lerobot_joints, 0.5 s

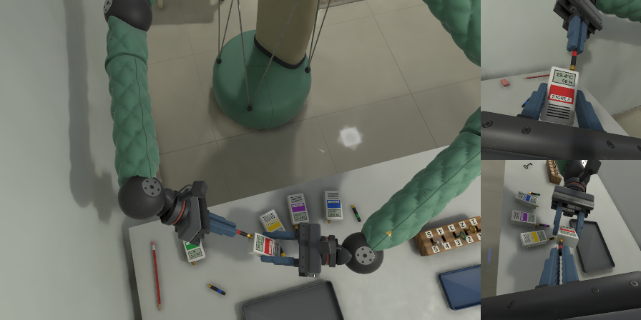R joints 65 -16 -58 50 95 -72 73, 789 485 182, -34 75 -57, 50 66 56, 6. L joints 23 77 -39 90 -12 44 -115, 761 572 132, 58 -79 -19, -81 -54 -23, 44. Torso joints 648. Camera 845 559 923, -25 -21 -95, -65 76 0
{"right_j1.pos": 64.9, "right_j2.pos": -15.5, "right_j3.pos": -58.5, "right_j4.pos": 50.3, "right_j5.pos": 94.7, "right_j6.pos": -71.9, "right_j7.pos": 73.1, "right_grip.pos": 5, "left_j1.pos": 22.8, "left_j2.pos": 76.8, "left_j3.pos": -39.1, "left_j4.pos": 89.7, "left_j5.pos": -12.4, "left_j6.pos": 44.4, "left_j7.pos": -115.0, "left_grip.pos": 40, "t1.pos": 648.0}

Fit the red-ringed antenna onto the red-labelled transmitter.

{"right_j1.pos": 65.3, "right_j2.pos": -15.2, "right_j3.pos": -59.5, "right_j4.pos": 50.4, "right_j5.pos": 96.0, "right_j6.pos": -71.1, "right_j7.pos": 133.4, "right_grip.pos": 0, "left_j1.pos": 22.7, "left_j2.pos": 76.9, "left_j3.pos": -39.0, "left_j4.pos": 89.8, "left_j5.pos": -12.3, "left_j6.pos": 44.2, "left_j7.pos": -114.9, "left_grip.pos": 31, "t1.pos": 647.3}
